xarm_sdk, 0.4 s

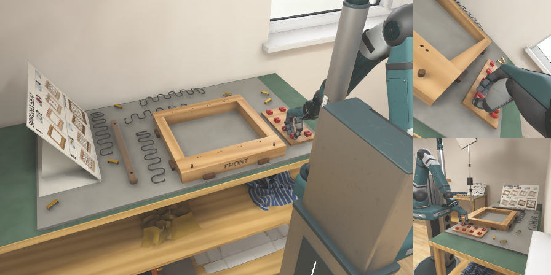R 58 449 44, 0 0 -100, 3 100 0, 16, tips 15 31 124, 21 61 125, 4 62 125. Base. Camera -628 -400 830, 30 74 -61, 92 -38 -1
arm.set_servo_cartesian([57.6, 448.7, 44.4, -180.0, -0.1, 178.3])
arm.set_gripper_position(140)
arm.move_thumb(15.1, 30.5, 123.6)
arm.move_index(20.7, 61.0, 124.6)
arm.move_middle(4.1, 61.6, 124.7)
base.move(0.0, 0.0, 0.0)

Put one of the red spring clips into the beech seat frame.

arm.set_servo_cartesian([57.1, 448.0, 93.3, -180.1, 0.0, 178.3])
arm.set_gripper_position(5)
arm.move_thumb(16.2, 44.9, 119.6)
arm.move_index(20.5, 52.2, 121.7)
arm.move_middle(4.2, 58.3, 123.6)
